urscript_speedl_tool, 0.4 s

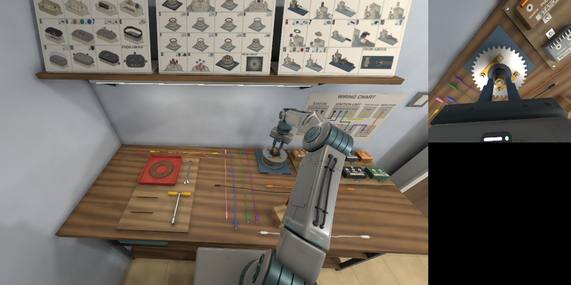R 375 629 669, 0 100 -1, 73 -1 -68, 27. Base. Head 2 41. Camera 761, 0 66 75, 100 0 0

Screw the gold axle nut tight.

speedl(in_tool([0.000, 0.001, 0.001, -0.01, 0.01, 0.15]), a=5)
rq_move(255)
set_base([0.000, 0.000, 0.000])
set_head([0.00, 0.00])
